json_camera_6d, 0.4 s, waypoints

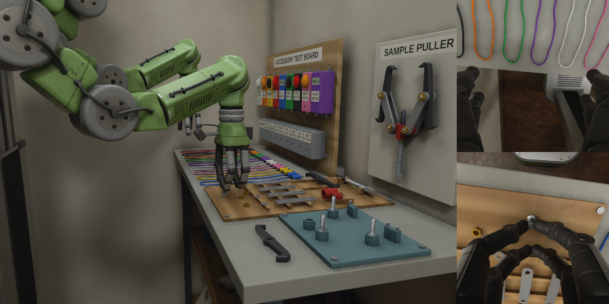R 8 75 838, 0 98 18, -38 -16 91, 4, tips 19 -11 147, 18 9 146, -18 4 147, -18 -8 146. L -136 -80 1206, 1 98 18, 31 17 -94, 126, tips 18 74 147, 18 -74 147, -18 -74 147, -18 74 147. Base. Camera 259, -1 -98 -18
{"right": {"position": [0.008, 0.075, 0.838], "rotation": [-0.923, 0.073, -0.377, -0.384, -0.164, 0.908], "gripper": 0.004, "thumb": [0.019, -0.011, 0.147], "index": [0.018, 0.009, 0.146], "middle": [-0.018, 0.004, 0.147], "ring": [-0.018, -0.008, 0.146]}, "left": {"position": [-0.136, -0.080, 1.206], "rotation": [0.951, -0.062, 0.303, 0.309, 0.171, -0.936], "gripper": 0.126, "thumb": [0.018, 0.074, 0.147], "index": [0.018, -0.074, 0.147], "middle": [-0.018, -0.074, 0.147], "ring": [-0.018, 0.074, 0.147]}, "base": [0.000, 0.000, 0.000]}

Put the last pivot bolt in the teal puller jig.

{"right": {"position": [0.036, 0.064, 0.800], "rotation": [-0.925, 0.079, -0.372, -0.380, -0.166, 0.910], "gripper": 0.000, "thumb": [0.019, -0.004, 0.144], "index": [0.018, -0.002, 0.142], "middle": [-0.018, -0.007, 0.142], "ring": [-0.018, 0.002, 0.142]}, "left": {"position": [-0.136, -0.080, 1.206], "rotation": [0.951, -0.063, 0.302, 0.309, 0.172, -0.935], "gripper": 0.126, "thumb": [0.018, 0.074, 0.147], "index": [0.018, -0.074, 0.147], "middle": [-0.018, -0.074, 0.147], "ring": [-0.018, 0.074, 0.147]}, "base": [0.000, 0.000, 0.000]}
